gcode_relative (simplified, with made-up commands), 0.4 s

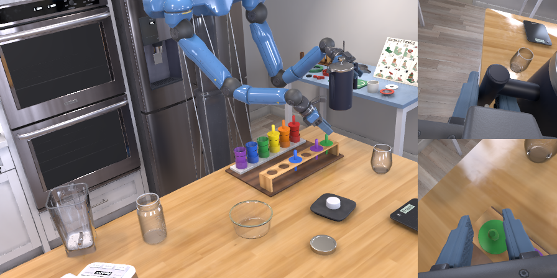R 678 162 146, 35 56 -75, 85 -53 0, 40. L 599 410 319, 88 4 -47, 7 -100 5, 24. Base. Camera 2049 -1092 1049, -81 39 -44, 48 87 -11

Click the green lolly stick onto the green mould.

T2 G91 G1 X0.0 Y0.0 Z0.0 A0.0 B0.0 C0.0 S0.0
